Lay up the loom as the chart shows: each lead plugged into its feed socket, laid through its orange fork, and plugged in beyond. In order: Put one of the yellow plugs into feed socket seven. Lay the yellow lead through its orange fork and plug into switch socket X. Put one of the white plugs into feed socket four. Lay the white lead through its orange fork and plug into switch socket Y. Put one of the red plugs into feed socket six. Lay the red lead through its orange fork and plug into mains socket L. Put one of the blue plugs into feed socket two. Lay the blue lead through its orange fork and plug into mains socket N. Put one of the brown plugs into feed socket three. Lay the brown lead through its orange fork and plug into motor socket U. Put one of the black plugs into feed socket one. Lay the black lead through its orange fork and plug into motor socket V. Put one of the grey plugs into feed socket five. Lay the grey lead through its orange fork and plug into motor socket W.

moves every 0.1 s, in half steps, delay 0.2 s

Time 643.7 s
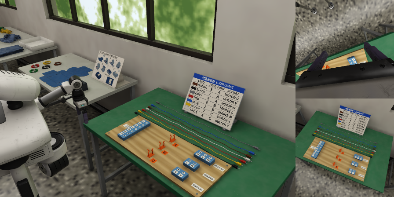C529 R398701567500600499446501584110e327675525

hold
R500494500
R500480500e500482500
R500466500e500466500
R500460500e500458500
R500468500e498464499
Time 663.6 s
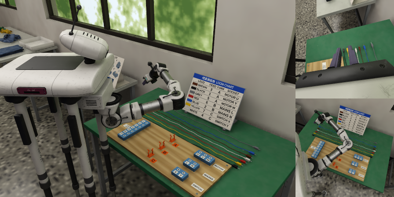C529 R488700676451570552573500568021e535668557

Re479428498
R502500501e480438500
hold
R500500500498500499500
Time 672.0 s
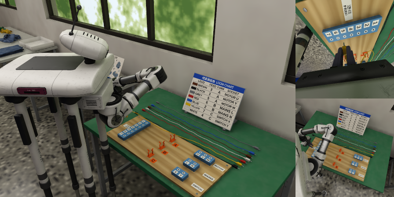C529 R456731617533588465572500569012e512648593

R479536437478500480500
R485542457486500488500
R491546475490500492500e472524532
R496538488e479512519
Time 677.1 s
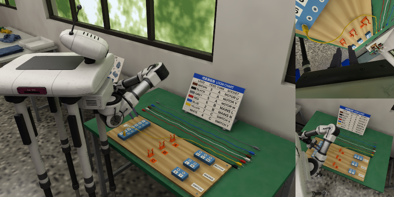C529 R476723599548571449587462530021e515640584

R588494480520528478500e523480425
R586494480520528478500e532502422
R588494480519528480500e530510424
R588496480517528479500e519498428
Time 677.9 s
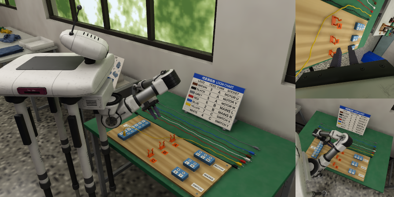C529 R512720591548571448574436481021e526637553

R579504477519528480500e514518441
R577502476520528478500
R575504475518526477500
R574506472517526479500
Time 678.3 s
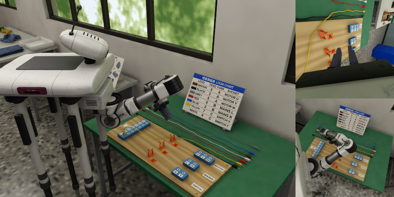C529 R529720586548571448558430457021e529640539

R572508472519528480500
R572508472520528478500
R569510470520528478500
R567512469519528480500
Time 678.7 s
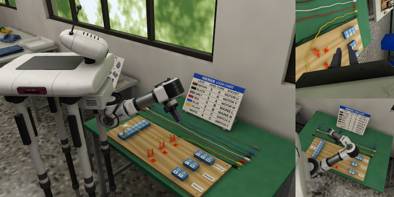C529 R546722580548571448533431436021e529640528

R568514468519528480500
R566516467519528480500
R564516466520528478500
R561516467520528478500
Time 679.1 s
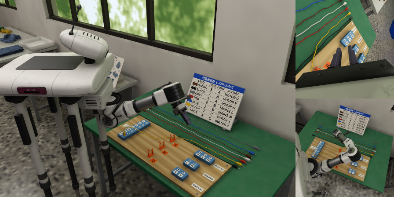C529 R561725573548571448508437422021e529643521

R562516465519528480500
R562516465519528480500
R564516466520528478500
R562518465520528478500
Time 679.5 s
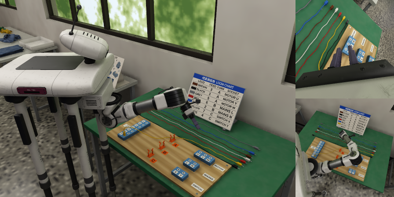C529 R572728567548571448486448416021e529646517

R562518465519528480500
R562518465519526480500
R564516466520526478500
R561516467520528478500
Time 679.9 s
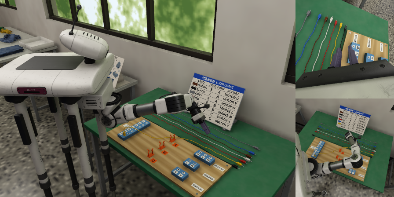C529 R585732560547571448461464415021e530651512

R561516467519528480500
R560522466517526481500
R555526467516522483500
R550534469512518486500
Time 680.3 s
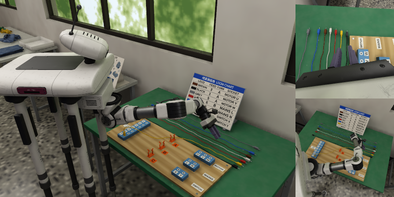C529 R600736552548571448438485423021e531659509

R544542468509514489500
R537550474508510492500
R530554476
R521550481501502498500
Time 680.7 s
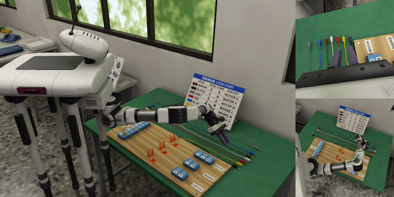C529 R609742546548571448429497430021e532665508

R512536486501500498500
R507520494
hold
hold
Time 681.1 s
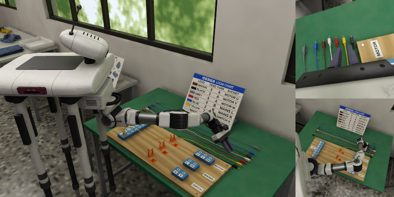C529 R614753541548571448427500432021e533672508

R500500500
hold
R502502494
R508506490
R518514482
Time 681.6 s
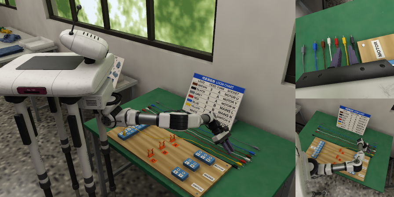C529 R614753541548571449427500432021e533673508

R529524473
R534530466
R533532468
R528530475499498497500
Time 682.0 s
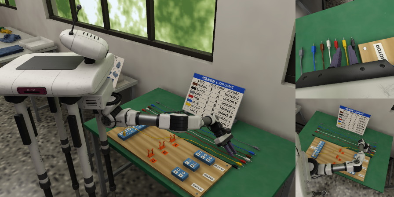C529 R619757537548571448427500432021e533676508

R520530482
R511526489
R504518495
R501510498
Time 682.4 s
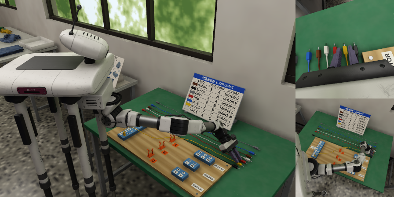C529 R624763532549571448427500431021e534681509

hold
hold
R500500500500500500479
hold
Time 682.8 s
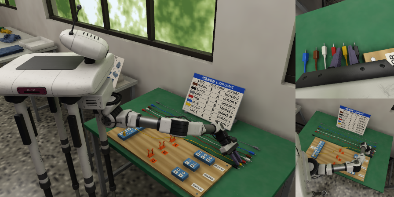C529 R624765531549570449427500431021e534682509

hold
hold
hold
hold
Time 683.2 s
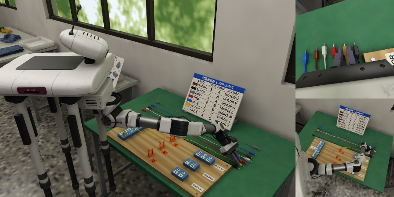C529 R624765531549570449427500431012e534682509

R498486504
R495468507
R489438511
R485414515500498500500
R482396518500496500500e488428482
R482388516499494502500e484422482
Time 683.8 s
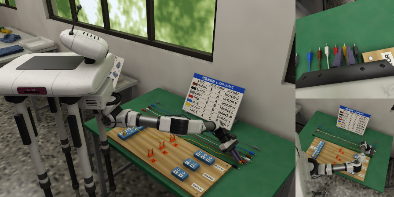C529 R623759533549570449428500431012e533678508

R482386512499494502500e481424483
R484384506500496500500
R485386505500496500500
R488386502499496502500
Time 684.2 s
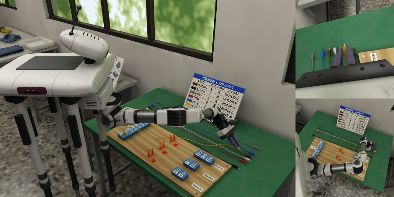C529 R619736536551570450430500428012e530662504

R488386504499494502500e477464477
R488384502500494500500e481488468
R487384499500494500500e481488473
R487384499500496500500e485486483
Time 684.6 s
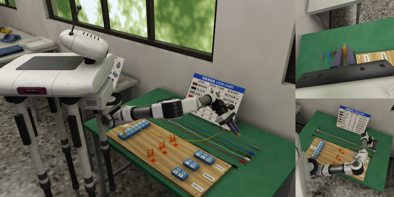C529 R616712537552571452433500426012e525651500

R486386503500496500500e484476491
R488386502500496500500e487476495
R487388499498494499500e488478497
R483394495500494500500e484472496
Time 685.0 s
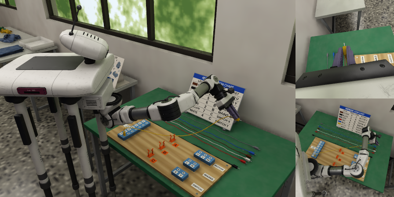C529 R613685537554571455436500423012e521646496

R476402484500494500500e474464489
R471410475500494500500
R463424463500494500500e468482467
R458434454498494499500e468500456
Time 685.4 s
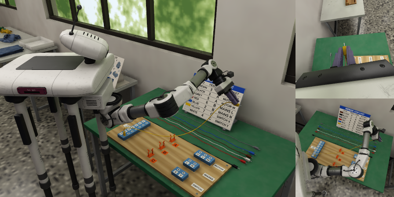C529 R610665536556571457439500421012e517641495

R451450441500494500500e458502444
R443462433500494500500e444500436
R434472425500492500500
R427482420500492500500
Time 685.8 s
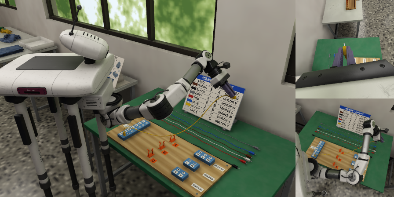C529 R601651526558571460443500418012e510639486

R424490418499492502500
R423496420499492502500
R424500427499492502500e412518440
R428500433500492500500e414520447
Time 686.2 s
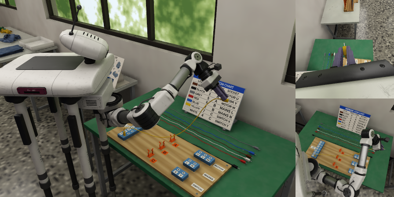C529 R587647510561571464448500414012e494641470

R435502443500494500500e424522458
R444504453501496503500
R454506464501496503500
R464504472500496500500
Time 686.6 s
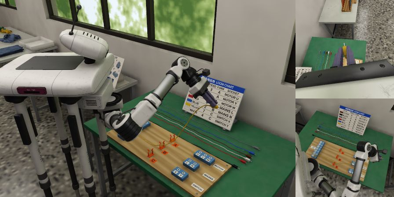C529 R571646496563570467453500412012e476645459

R476502479
R486502488
hold
hold
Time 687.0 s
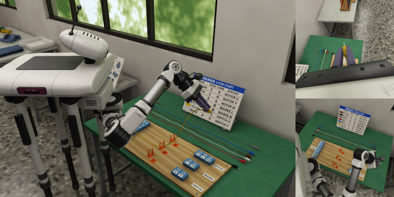C529 R563647490564570469456500410012e468650455

hold
hold
hold
R502498501
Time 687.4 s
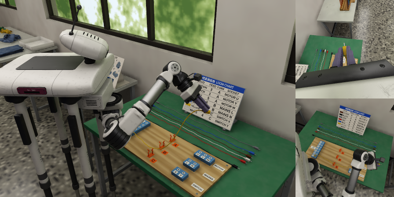C529 R563647489563571468455500411012e467650454

hold
hold
hold
hold
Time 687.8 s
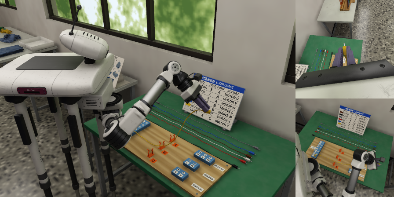C529 R563647489563571468455500411012e467650455

hold
hold
R502504501
R503508503
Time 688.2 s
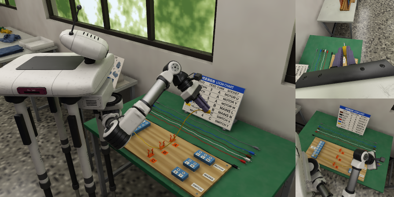C529 R563647489563571468455500411012e467650455

R505512504
R507514505
R506514507
R504512506
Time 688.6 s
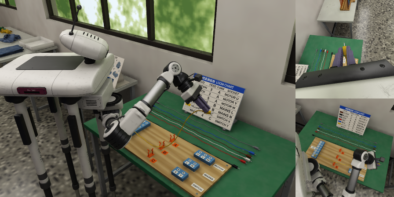C529 R563648490563571468455500411012e468650454

R505512504
R505516504
R505528504
R503544503
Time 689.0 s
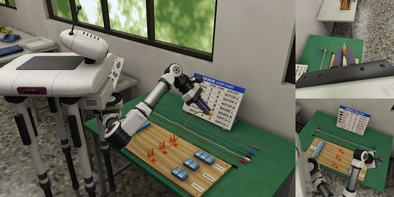C529 R565651491563571468455500410012e469651454

R502560501
R500570500501498503500
R498570499503498508500
R497566503507500514500
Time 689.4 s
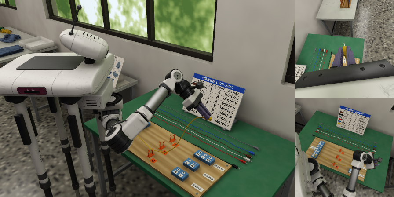C529 R565660492563571468455500411012e468655453

R491558505510500522500
R485550511514500530500
R478542517516500535500
R473534523518500536500e513474510
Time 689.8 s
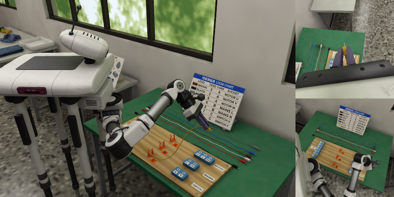C529 R565674492557577472456500410012e469661452

R467530527518500536500e504458512
R463526532518500536500e501452513
R460524533520500536500e510468513
R462522534520500536500e520492508
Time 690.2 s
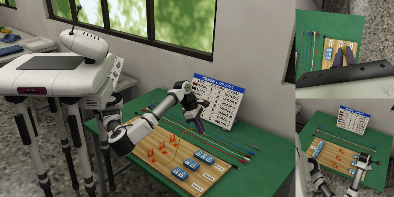C529 R559681497536592482456500410012e471657453

R462524534517500537500e523498507
R463524532517500537500e514478512
R461522531518500536500e512480512
R460520533518500536500
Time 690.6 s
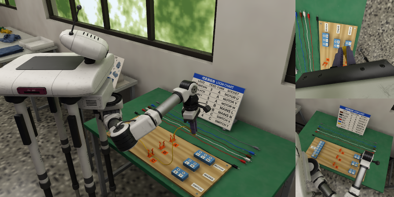C529 R550687504507600496456500410012e475651456

R460520533518500536500
R463520532518500536500e521504507
R464524530518500536500e516494509
R466526529516500535500e517504505
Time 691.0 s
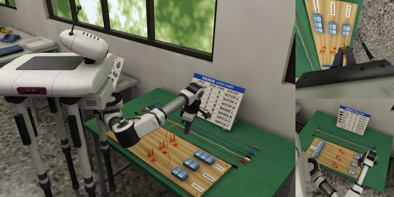C529 R542691511481598509456500410012e479652457

R470536524515500532500e522524500
R476546520514500530500e520532498
R481558514514500528500e516516502
R487564510512500522500e514518502
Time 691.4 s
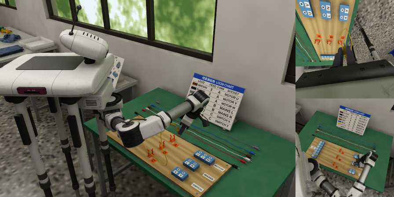C529 R536696517461590518457499410012e482653458

R491576505509502519500e518538499
R496586500509500519500e521558496
R502596496508500516500
R505600493506500511500
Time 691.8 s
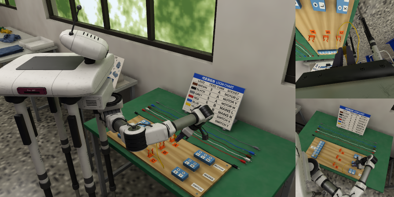C529 R532710519446580526456500410012e485659458

R508598490503500508500
R508590490504500506500
R508578490502500505500
R508564490
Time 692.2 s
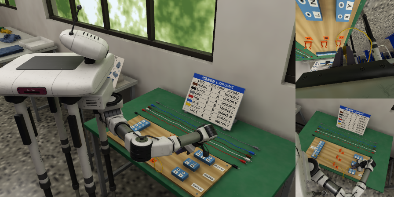C529 R533733518437572530456500410012e491675458

R505546493
R502528494
R503512497
hold
